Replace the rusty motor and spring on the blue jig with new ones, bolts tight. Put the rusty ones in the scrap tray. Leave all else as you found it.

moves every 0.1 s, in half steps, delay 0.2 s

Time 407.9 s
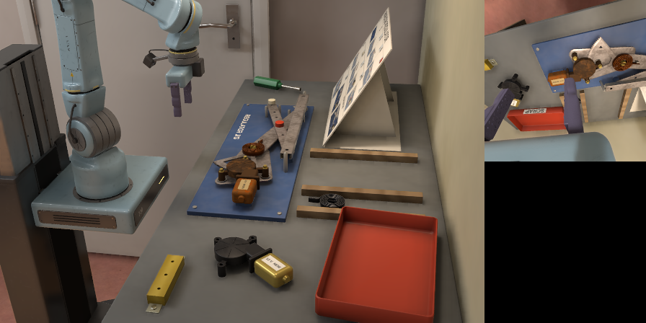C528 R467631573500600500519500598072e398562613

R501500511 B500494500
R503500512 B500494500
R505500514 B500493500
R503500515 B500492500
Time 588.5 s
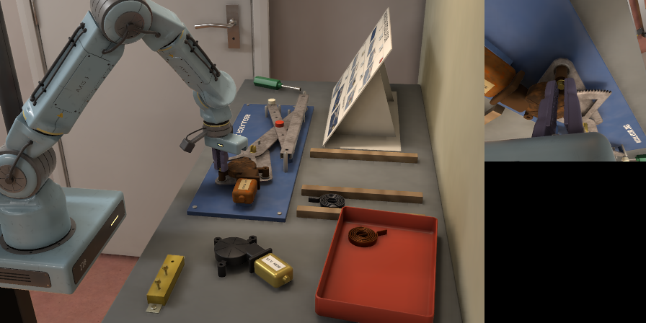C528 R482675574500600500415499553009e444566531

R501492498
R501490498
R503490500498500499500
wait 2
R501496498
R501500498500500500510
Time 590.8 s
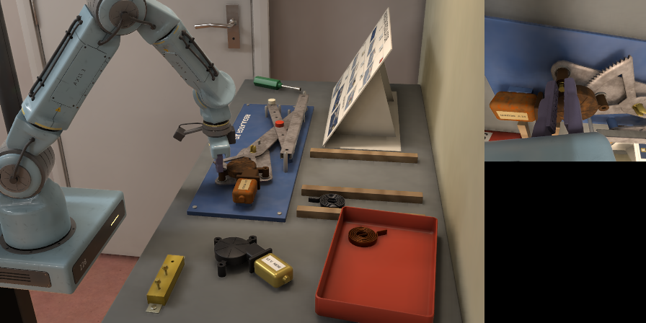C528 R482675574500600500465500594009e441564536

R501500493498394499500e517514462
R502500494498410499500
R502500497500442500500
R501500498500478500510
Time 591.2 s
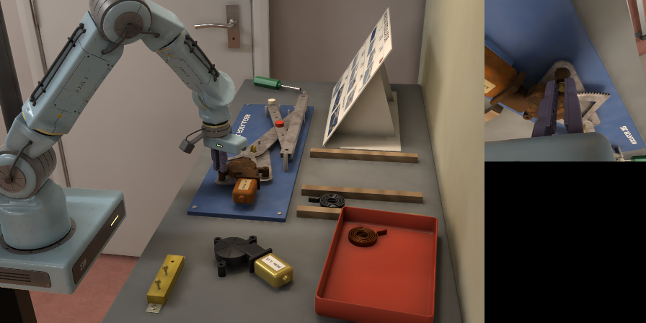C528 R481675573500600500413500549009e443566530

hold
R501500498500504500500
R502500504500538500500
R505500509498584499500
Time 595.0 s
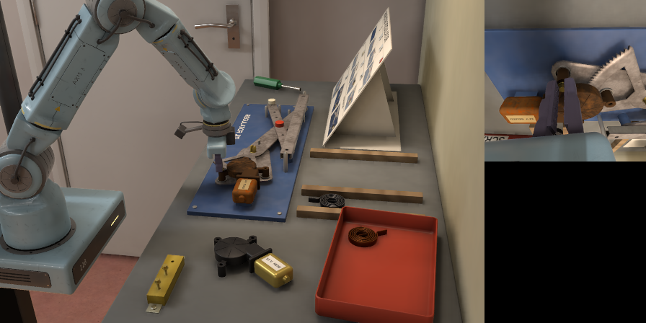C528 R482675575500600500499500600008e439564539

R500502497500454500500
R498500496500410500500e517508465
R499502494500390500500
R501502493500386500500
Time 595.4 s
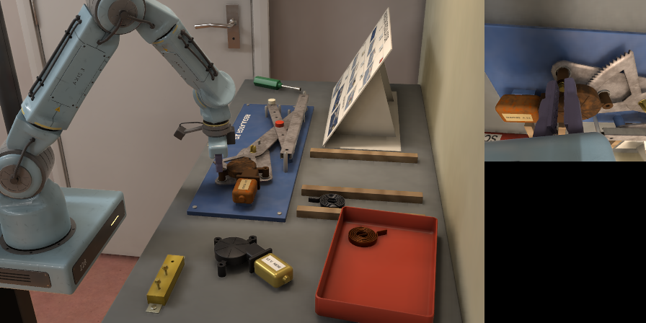C528 R482675575500600500484500599008e440564538

R502502494500396500500
R501502496500410500500
R502502497500442500500
R501502498500480500510
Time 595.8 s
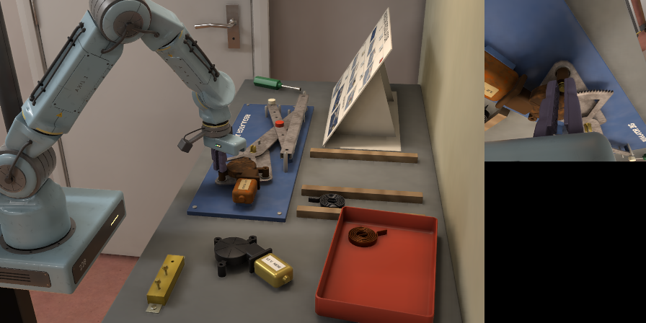C528 R482675573500600500413499549008e444567528

R500502500498496499504
R500500500498504499500
R500500503500540500500
R498500509502584501500
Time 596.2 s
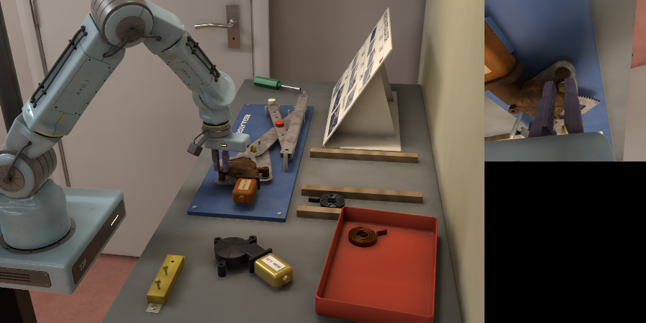C528 R482675573500600500405500532013e445567528

R503500510500608500500
R507500508500616500500
R506500505500594500500e493496525
R504500501500562500488
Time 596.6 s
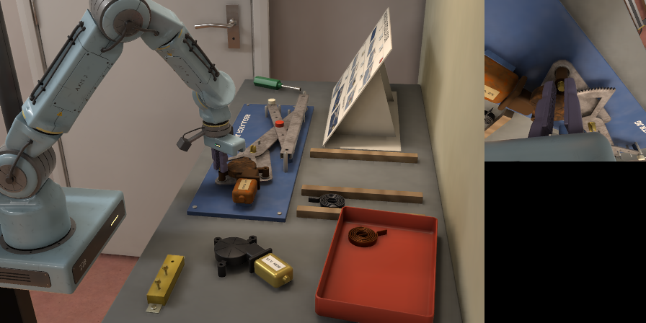C528 R482675574500600500434500575012e443565533

R503502500500532500500
R503500500500512500500
hold
R501500498500498500500
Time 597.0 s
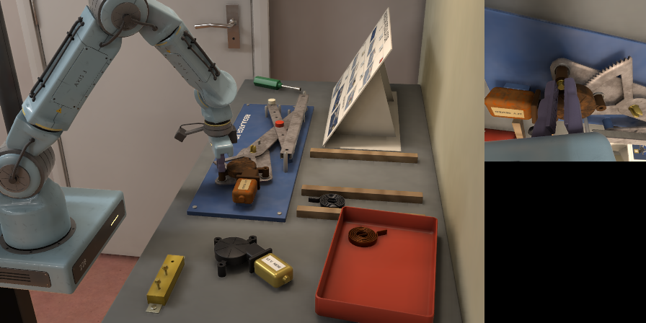C528 R483675575500600500480500598009e441564537

R501500498500464500500
R500502497500416500500
R498502496500388500500
R498500496500386500500
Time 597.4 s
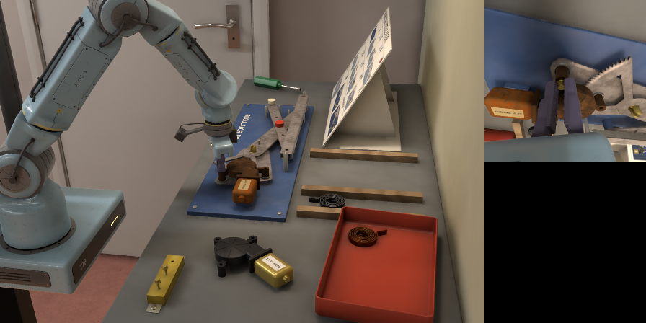C528 R483675575499600500472500596009e442565536

R500500497500420500500
R501500498500466500500
R502496501
R502492501
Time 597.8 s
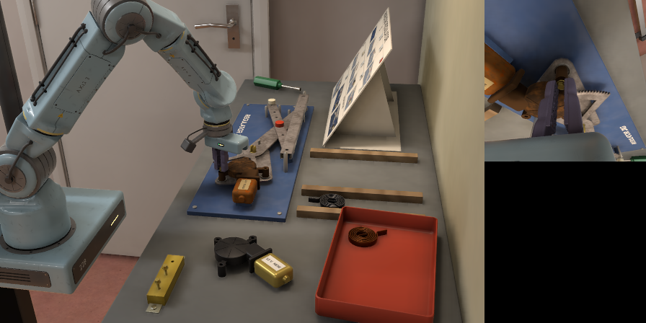C528 R482675574499600500414499551009e444567530

R502492501501500498500
R500498500
hold
hold
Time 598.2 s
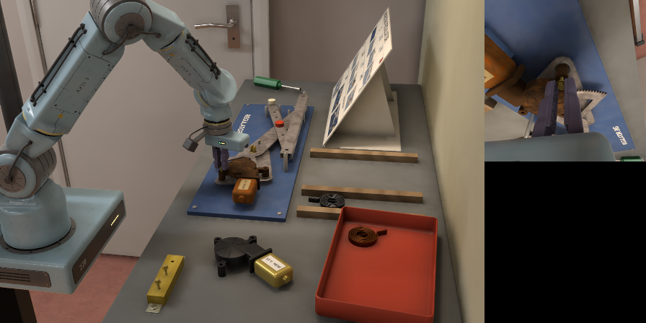C528 R482674574499600500413499549009e444566530

R500480500
R498458496
R494440478500502500500
R489436456500510500500
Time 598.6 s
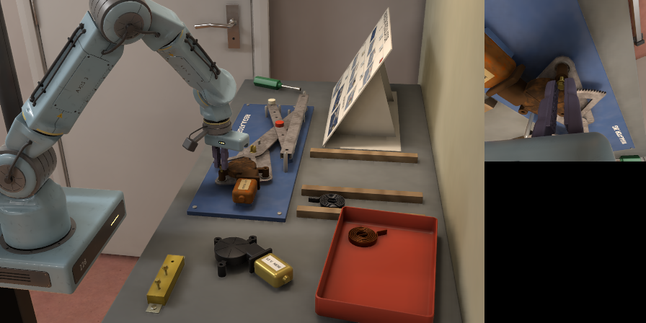C528 R482673574500600500413499549009e443565529

R482456432500542500500
R477482416499574502500
R475496402499582502500
R474500393500576500500e450478473
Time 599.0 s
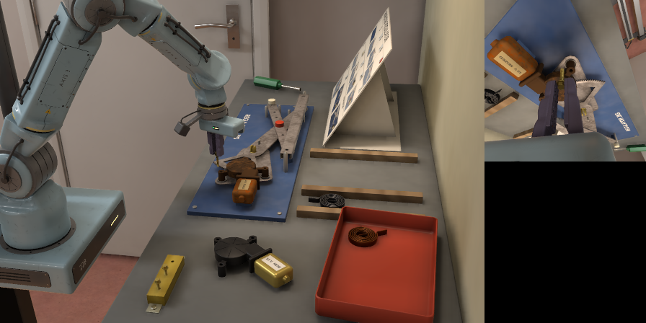C528 R480661565500600500421500561009e431558525

R474500391500574500500
R474500391500574500500
R473500392500574500500
R473500392499574502500
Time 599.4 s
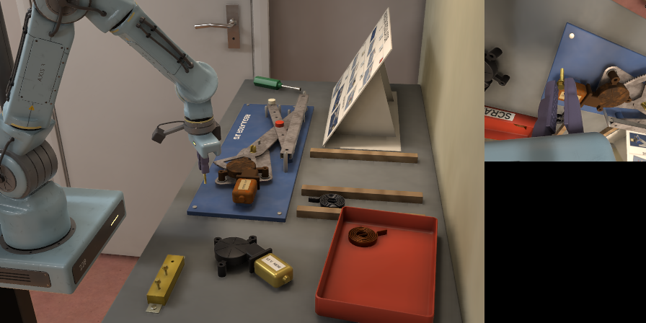C528 R474660542500600500469500595009e420552520

R474500391499574502500
R474500393500576500500
R474502401500580500500
R478510412499580502500
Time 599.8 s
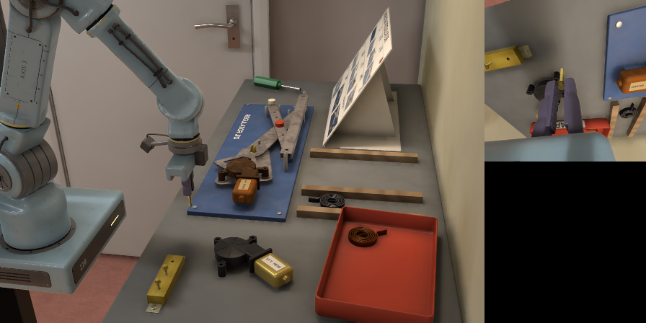C528 R468660519500600500526500597009e412550516

R481530424499558502500
R485548435498530499500
R489554459500512500500
R495546483
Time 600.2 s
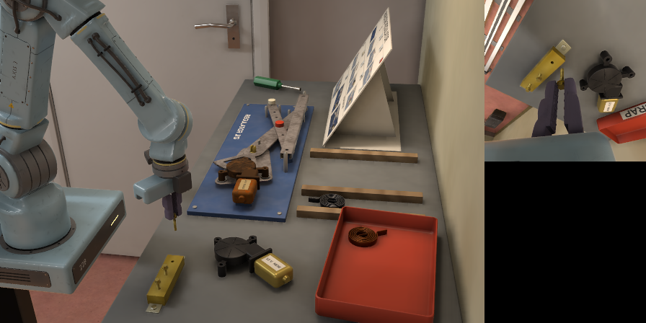C528 R463665497499600500574500567009e413551509

R500526497
hold
hold
R500504500
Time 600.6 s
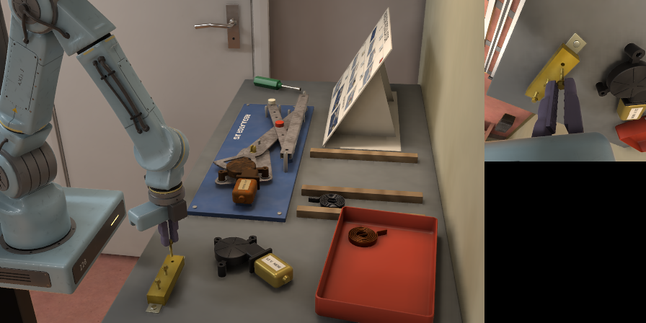C528 R462673493499600501576500565009e417554506

R499510502
R499512502
R499512502
R500512500
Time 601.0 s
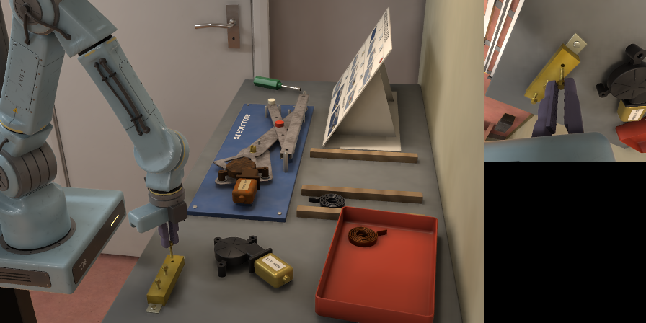C528 R462674494499600501576500565009e419555506

R502512501
R500508500
hold
R500500500
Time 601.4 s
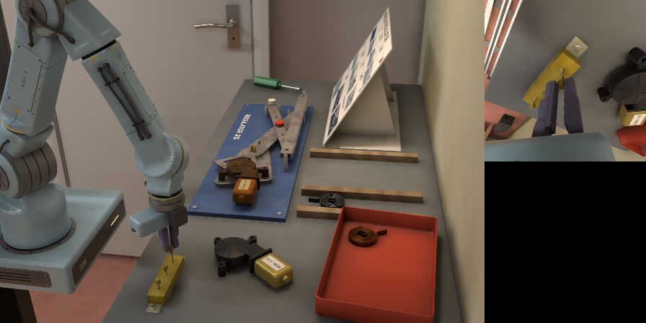C528 R462677494499600501576500565009e421556505

hold
hold
R500506500
R500512500
R500514500
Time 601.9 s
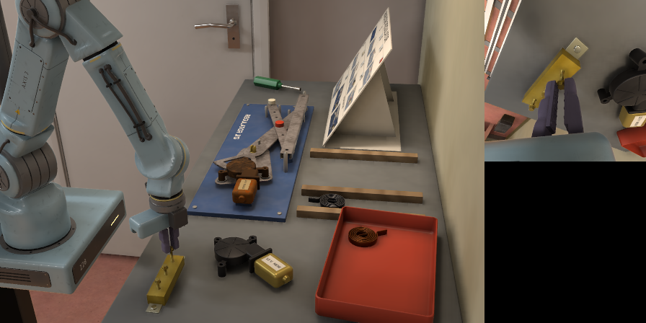C528 R462677494499600500576500565009e421556505

R500512500500500500510
R500508500
hold
hold
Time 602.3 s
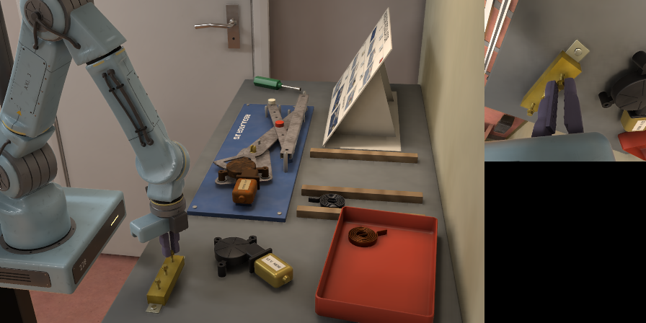C528 R462679494499600500576500565012e423557504

hold
R500500500500500500492
hold
hold
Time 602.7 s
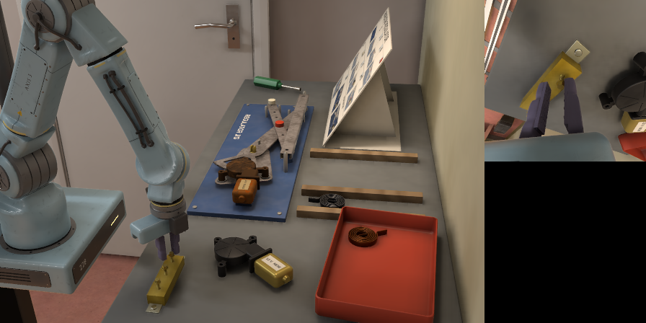C528 R462680494499600501576500565019e423557504

hold
hold
hold
hold
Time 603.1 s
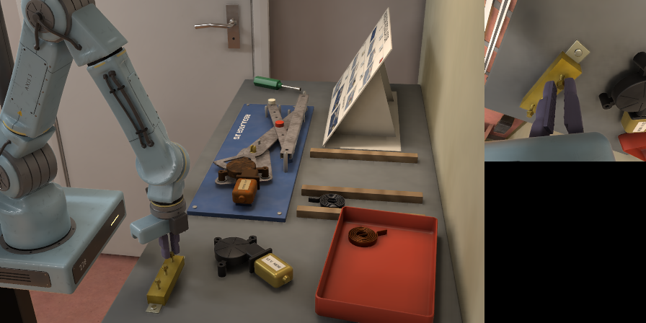C528 R462680494499600501576500565011e423557504

R502498501
R502490501
R502466501e471484508
R504446508498496499540e455476515
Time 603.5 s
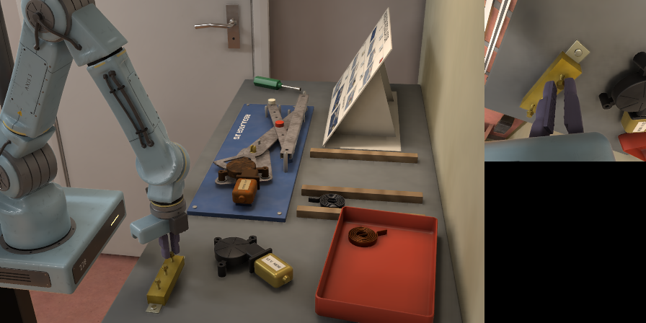C528 R462680494499600501576500565011e423557504

R514452531498474499540e467480523
R528470558500448500540
R538484578502422501536
R541494588500404500500
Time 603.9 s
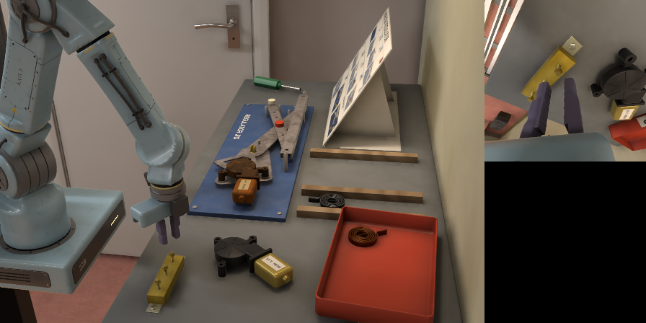C528 R463671497500600500570500571025e416553507

R544500596500396500500
R546500600500396500500
R548500601500394500500
R547500603500394500500
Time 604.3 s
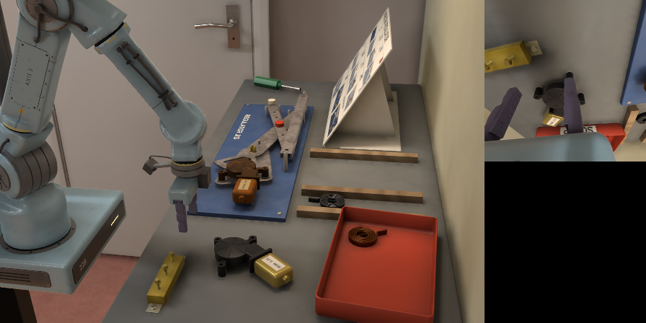C528 R472669515500600500510500600061e420554510

R548500601500396500500
R545500599500398500500
R538500585500398500500e552534498
R533502569500404500500e545532494
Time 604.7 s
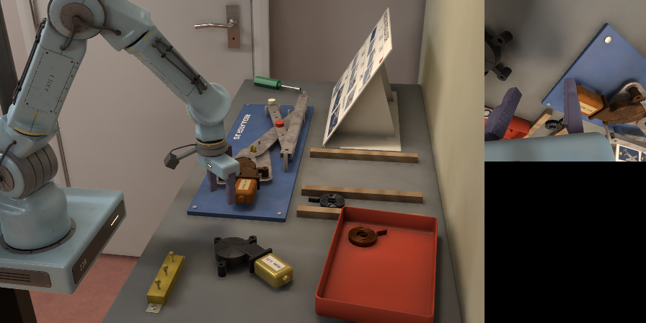C528 R484668541500600499427500569061e434561514

R526504551503440500500
R519504540502478501500
R510502523500496500500
hold
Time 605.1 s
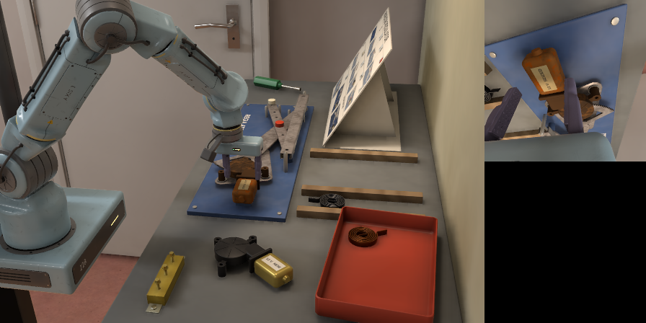C528 R490669555499600500402499519061e442567514

hold
hold
R502510504
R503522510
